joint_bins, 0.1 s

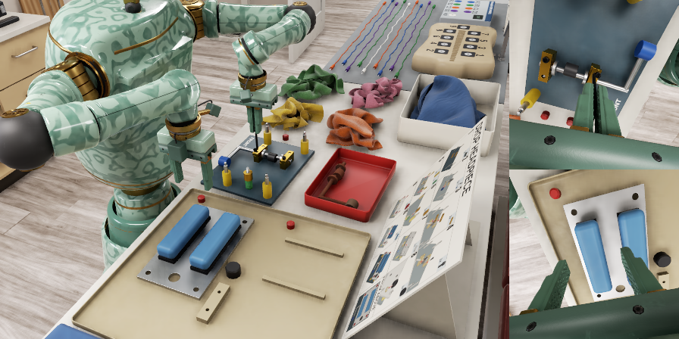R joints 123 59 -106 137 -113 100 -45, 372 -223 141, 0 1 -100, 100 0 0, 64. L joints 100 25 -87 123 -128 114 151, 381 61 118, 0 1 -100, -100 -3 0, 4. Torso joints 242. Base. Camera 881 -894 737, -39 72 -57, 90 44 -6

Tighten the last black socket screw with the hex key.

128 128 128 128 128 128 128 148 130 128 126 128 130 125 115 0 128 128 128 128
